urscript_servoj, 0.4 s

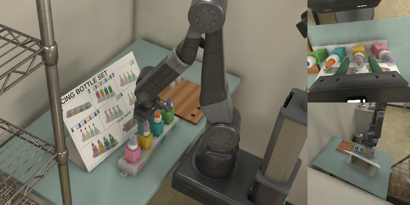R joints -19 22 124 0 34 20, 339 28 137, 0 0 -100, 1 100 0, 58. Torso joints 487. Base. Camera -210 1024 1242, 35 -67 -65, -86 -51 6
servoj([-0.3348, 0.3759, 2.1679, 0.0022, 0.5971, 0.3458])
rq_move(121)
set_torso([0.487])
set_base([0.000, 0.000, 0.0000])

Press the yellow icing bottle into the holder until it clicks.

servoj([-0.3370, 0.5096, 2.1987, 0.0030, 0.4321, 0.3471])
set_base([0.000, 0.000, 0.0001])
